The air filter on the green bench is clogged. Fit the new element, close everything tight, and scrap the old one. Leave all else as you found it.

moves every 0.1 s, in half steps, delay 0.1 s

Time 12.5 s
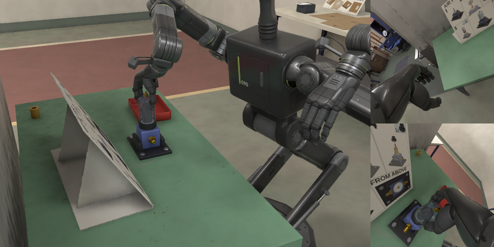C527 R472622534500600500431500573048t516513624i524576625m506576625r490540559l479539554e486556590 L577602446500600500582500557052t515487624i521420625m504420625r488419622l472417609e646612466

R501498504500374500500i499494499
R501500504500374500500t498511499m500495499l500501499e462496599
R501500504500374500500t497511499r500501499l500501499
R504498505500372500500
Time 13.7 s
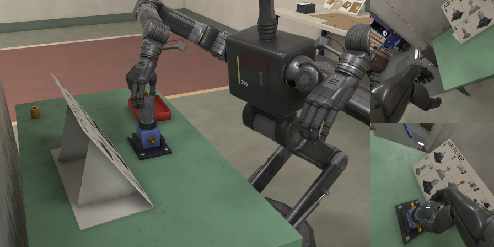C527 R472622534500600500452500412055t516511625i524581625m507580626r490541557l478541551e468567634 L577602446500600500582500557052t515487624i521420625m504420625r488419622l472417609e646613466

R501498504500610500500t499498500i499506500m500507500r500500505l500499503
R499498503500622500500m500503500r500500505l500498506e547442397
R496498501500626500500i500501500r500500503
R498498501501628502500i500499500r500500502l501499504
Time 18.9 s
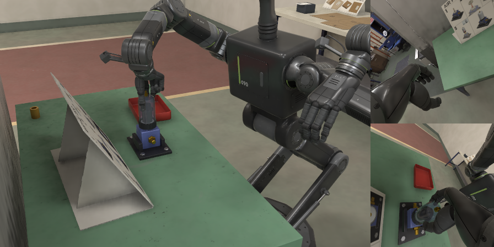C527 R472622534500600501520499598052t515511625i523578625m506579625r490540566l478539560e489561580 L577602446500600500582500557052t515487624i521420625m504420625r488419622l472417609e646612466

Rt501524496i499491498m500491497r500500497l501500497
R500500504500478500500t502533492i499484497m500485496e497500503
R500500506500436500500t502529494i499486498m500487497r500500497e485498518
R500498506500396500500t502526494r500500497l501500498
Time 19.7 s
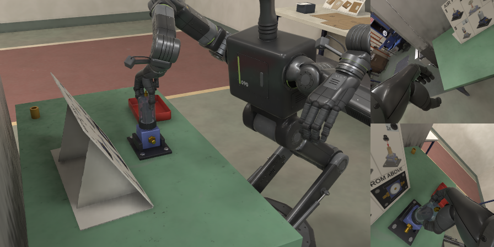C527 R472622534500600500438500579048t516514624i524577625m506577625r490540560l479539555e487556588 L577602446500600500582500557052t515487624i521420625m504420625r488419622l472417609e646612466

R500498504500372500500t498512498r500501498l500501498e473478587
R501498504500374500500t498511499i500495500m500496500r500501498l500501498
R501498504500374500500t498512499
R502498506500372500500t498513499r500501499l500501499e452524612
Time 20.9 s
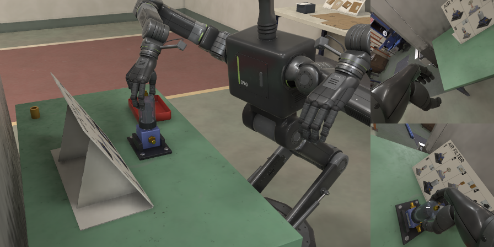C527 R472621534500600501456500410054t516512624i524581625m506580625r490541557l478540552e468567634 L577602446500600500582500557052t515487624i521420625m504420625r488419622l472417609e646613466

R503498501500604500500t499496500i500506500m500507500r500501504l501499505e537436427
R499498503501618502500t499498500r500499505
R498496501501624502500i500501500m500501500r500499503
R499498503501628502500m500499500r500500502l500500502e551462385
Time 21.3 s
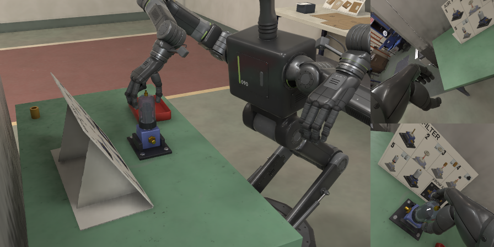C527 R472621534500600500409501458064t516508625i524587625m506587626r490540561l479539556e474557622 L577602446500600500582500557052t515487624i521420625m504420625r488419622l472417609e646613466

R499498503501628502500r500500502l500500502
R499498503501628502500i500499500
R501498502500626500500r500500502l500500502e540510400
R501498502500626500500r500500502
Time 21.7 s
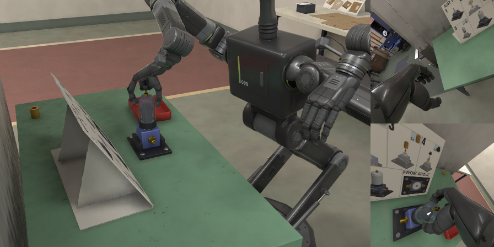C527 R472621534500600500408500539063t516508625i524586625m506586626r490540563l478539558e483552602 L577602446500600500582500557052t515487624i521420625m504420625r488419622l472417609e646612466

R501498504500628500500r500500502
R501500504502626499500t499501500i500499500m500499500
R501500502499626498500t499505500i500495500m500495500e509540443
R501500502500624500500e519526453
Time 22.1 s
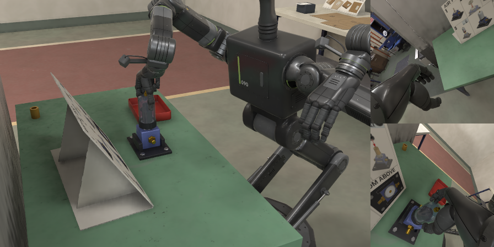C527 R472621534500600500468500595062t515508625i524585625m506585626r490540565l478539559e487558587 L577602446500600500582500557052t515487624i521420625m504420625r488419622l472417609e646612466

R501496502500592500500t500504500i500495500m500495500e520510467
R501496504500548500500t500499500i500495500m500495500
Rt501504500i499498500m500498500
Rt501516498i499493499m500493498r500500498l501500498
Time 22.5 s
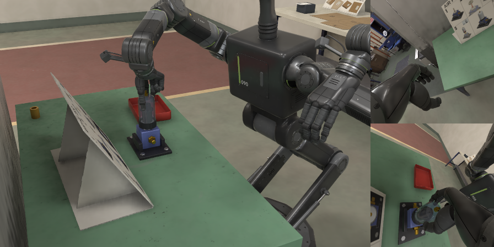C527 R472621534500600500520500598052t514511625i524579625m506579626r490540565l478539559e490561580 L577602446500600500582500557052t515487624i521420625m504420625r488419622l472417609e646612466

Rt502529494i499488498m499488496r500500497
R499500503500486500500t503532493i499486498m499487496l501501497
R500498504500444500500t503530494i499486498m500486497r500500497e490500512
R500498506500402500500t502525495i499487498m500488497r500500497l501500498
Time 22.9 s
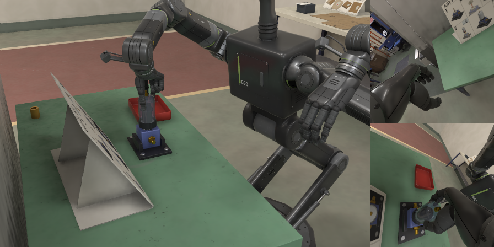C527 R472621533500600500515500599047t515515624i524577625m506577625r490540563l479540557e489561580 L577602446500600500582500557052t515487624i521420625m504420625r488419622l472417609e646612466

R500498504500378500500t502521496i499490498m500490498l500500498
R500498504500374500500t501518497i499493499m500493499r500500497l500500498
R501498504500374500500t500515498i499495499m500495499l500500498
R501498504500374500500t499513499m501496500r500501497l500501498
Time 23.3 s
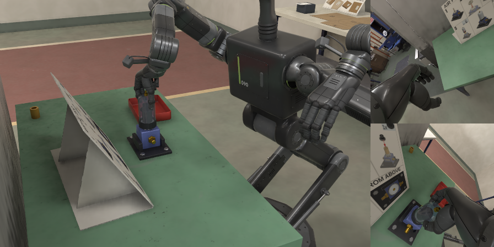C527 R472621534500600500441500581048t516513624i524576625m506576625r491540559l479540554e487556588 L577602446500600500582500557052t515487624i521420625m504420625r488419622l472417609e646612466

R501498504500374500500t498512499i499495500l500501498
R501498504500374500500m500496499r499501498l500501498e466488594
R501498504500374500500r499501499
R501500504500374500500l500501499
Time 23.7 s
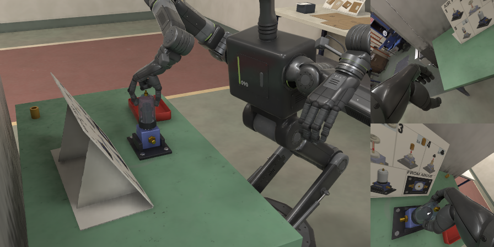C527 R472621533500600501401500511049t516514625i524578626m506577625r490541557l479541552e482552603 L577602446500600500582500557052t515487624i521420625m504420625r488419622l472417609e646612466

R501500504499374498500e450536612
R502500506499376498500t498507499i500496499m500497499
R502498506499380498500t500501500i500499500m500499500
R500500506497390499500t500499500i500499500m500499500l500499500e465562577
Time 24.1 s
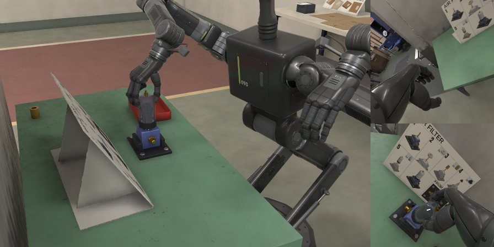C527 R472621533500600501425500434049t516515625i524579626m506579625r490541556l478542551e473558624 L577602446500600500582500557052t515487624i521420625m504420625r488419622l472417609e646612466

R500498504497424499500t500497500i499500500m501500500
R501500504497466499500t500497500i500501500m500501500
R504500500499524498500t500497500i500501500m500502500
R504500500499570498500t500494500i500505500m500506500r500500502l501500501
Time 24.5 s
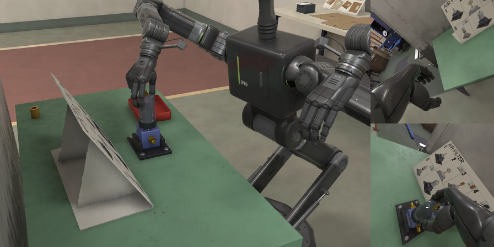C527 R472621534499600500458500409054t516512625i523581626m506580626r490541557l478541551e468566634 L577602446500600500582500557052t515487624i521420625m504420625r488419622l472417609e646613466

R503498501500602500500t499496500i500505500m500506500r500500504l501500503
R499498503500616500500i500503500m500504500r500499503l500499503e543438409
R499498503500624500500t499500500m500501500r500499506l500498506
R497498503500626500500
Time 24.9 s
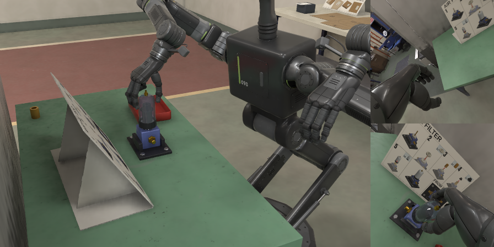C527 R472621534500600500411500455063t516508625i523586626m506586626r490541560l478540554e473557623 L577602446500600500582500557052t515487624i521420625m504420625r488419622l472417609e646613466

R499498503501626502500r500500504e551474385
R499498503502628499500r500500502l501500502
R501498502502628499500r500500502
R501500502502628499500
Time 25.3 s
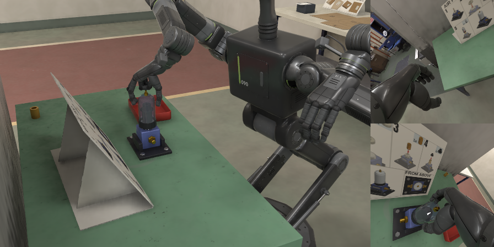C527 R472621534500600500406500535063t515508625i524586626m506586626r490540565l479539559e483552603 L577602446500600500582500557052t515487624i521420625m504420625r488419622l472417609e646612466

R501498502502628499500e528530415
R501498502500628500500
R501498504500626500500t500504500i500496500m500495500
R501500504500624500500i500491500e514530452
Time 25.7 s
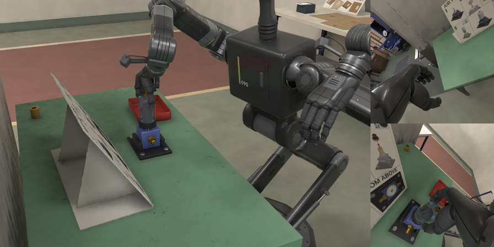C527 R472621534500600500465500594062t515508625i524586626m506586626r490540566l479539559e487557587 L577602446500600500582500557052t515487624i521420625m504420625r488419622l472417609e646612466

R500498504500598500500t500504500m500495500e519512465
R501496502500554500500t500504500i500496500m500495500
R501496504500518500500m500497499
Rt501516498i499493499m500492498r500500498l500501498
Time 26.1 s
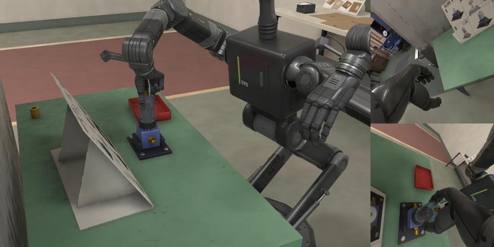C527 R472621534500600500520500598051t515512625i524578626m506579626r490540566l479539559e490560581 L577602446500600500582500557052t515487624i521420625m504420625r488419622l472417609e646612466

Rt502528495i499487498m500488497r500500497l501500497
R501498502500492500500t502530493i499487497m500488496l501500497
R501500504500454500500t502528494i499486497m500487497r500500497l501500497e491500510
R500498504500410500500t501523496i499488498m500489498r500500497e480496527
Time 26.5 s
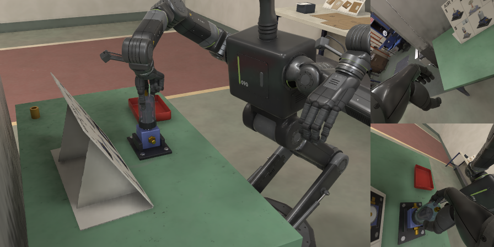C527 R472621533500600501517499599047t516515624i524577625m506577625r490540563l479539556e490561580 L577602446500600500582500557052t515487624i521420625m504420625r488419622l472417609e646612466

R500498504499382498500t500520497i499490499m500491499l500500498
R500498504500376500500t500517498i499492499m500493499r500500497l500500498
R501498504500374500500t500514498i499494499m500494499l500500498
R501498504500374500500t500511498i500495499m500496499r500501497l500501498
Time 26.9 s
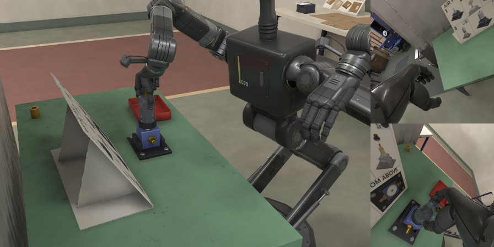C527 R472621534500600500446500584048t516513625i524576626m506576625r490540560l479539554e486558587 L577602446500600500582500557052t515487624i521420625m504420625r488419622l472417609e646612466

R501498504500374500500t499510499i500496499m500497499
R501498504500376500500l500501499
R501498504500376500500t498512498i499495499m500496499r500501499l500501499
R501498504500374500500t498514498i499493499m500494499
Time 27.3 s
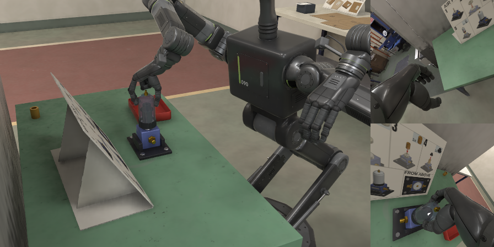C527 R472621533500600501401500517049t517513624i524577625m506577625r490541558l478540552e481554602 L577602446500600500582500557052t515487624i521420625m504420625r488419622l472417609e646612466

R502498506497374499500t498515498i499492499m500493499l500501499
R502498506497374499500r499501499e456546610
R502498506499378498500t497514498
R502498506500384500500t498511499i499493500m500494499r500501499
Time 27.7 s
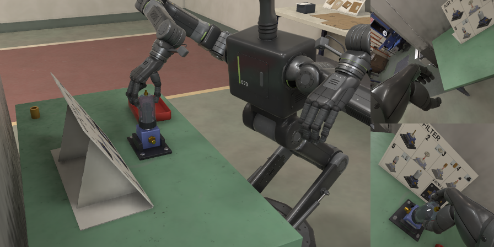C527 R472621533500600500420500439048t517515624i524578625m506577625r490542557l478542551e472560623 L577602446500600500582500557052t515487624i521420625m504420625r488419622l472417609e646612466

R502498506498390501500t499504500i500497500m500497500
R500498506497396499500t501499500i500499500m500499500r501499501
R500498504497410499500i500500499m500499500r500499501e473574519
R500500504499442498500t500498500i500500499m500500499
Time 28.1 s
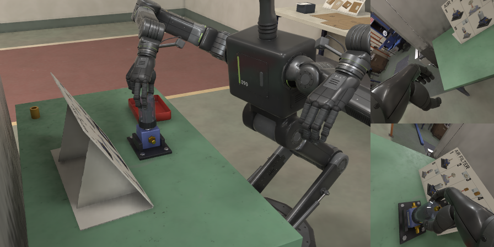C527 R472621534499600500479500402050t517514624i524580626m506579626r490542557l478542551e466572635 L577602446500600500582500557052t515487624i521420625m504420625r488419622l472417609e646613466

R501500504499488498500t500498500i500501500m500501500
R503498503500540500500t500495500i500503500m500503500
R504498505500578500500t499495500i499505500m500506500r500500502l500498504
R503498503500600500500m500506500r500499506l500499503
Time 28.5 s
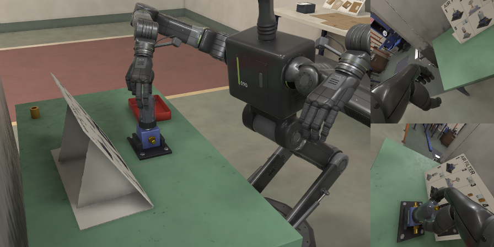C527 R472621534500600500486500401054t517512624i525582625m506581626r490542557l478542551e464576636 L577602446500600500582500557052t515487624i521420625m504420625r488419622l472417609e646613466

R501498502500610500500t499498500m500503500l501498506
R498498501500616500500r500499503
R498498501500622500500t499500500m500499500r500500502l500500503e537438403
R498496501500624500500r500500502l500500502
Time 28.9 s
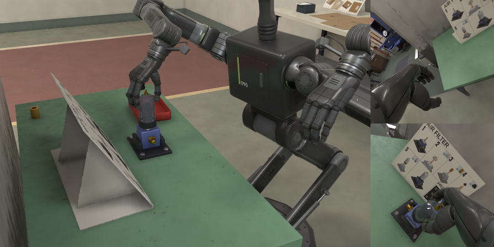C527 R472621534501600501426501433063t516508624i523586625m506586625r490540563l479539557e468565627 L577602446500600500582500557052t515487624i521420625m504420625r488419622l472417609e646613466

R501496502501626502500l500500502
R501500502501626502500r500500502
R501500502503626501500r500500502e545490392
R501500502502626499500
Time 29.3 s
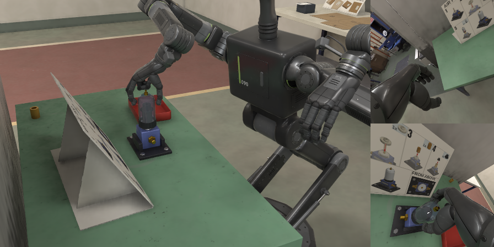C527 R472621534500600499402500519062t515508624i523586625m506585626r490540565l478539559e476558607 L577602446500600500582500557052t515487624i521420625m504420625r488419622l472417609e646613466

R501498504502626499500e548500410
R501498504500626500500
R501496502500626500500i500498500m500499500e531520433
R501500502500624500500t500505500i500494500m500495500e528520443
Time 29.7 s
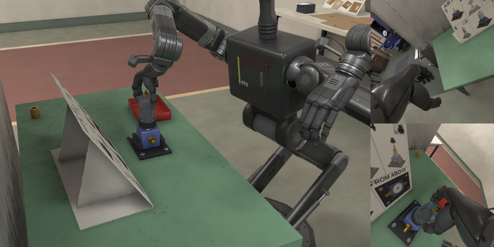C527 R472621534500600500449500586062t515508624i523586625m506585626r490540566l478539559e484558590 L577602446500600500582500557052t515487624i521420625m504420625r488419622l472417609e646612466

R501500504500622500500e534508447
R501496502500594500500t500505500i500495500m500495500e532500465
R501496502500550500500t500499500i500495500m500495500
Rt501508499i500497500m500496499r500500499
